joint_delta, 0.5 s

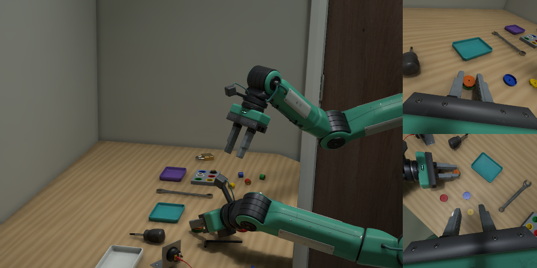R joints 67 6 -40 75 -136 97 1, 759 -15 176, 36 26 -90, 66 -75 4, 36. L joints 48 17 -30 63 -108 46 -43, 850 121 25, 61 -67 -43, -74 -67 0, 25. Torso joints 556. Camera 852 1678 700, 0 -96 -27, -100 -1 3

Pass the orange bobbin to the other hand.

L498499500496503498494490
